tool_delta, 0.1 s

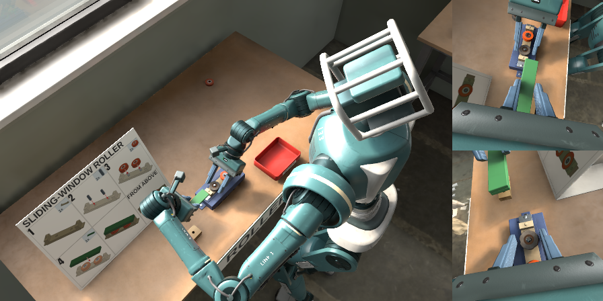R -50 1257 716, -43 76 -48, -75 -1 66, 44. L -118 1181 609, 38 81 44, 75 1 -66, 27. Base. Camera 1311, -1 83 56, 100 1 0

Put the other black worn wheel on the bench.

R500500500500500500460 L500500500500500500474 B500500500
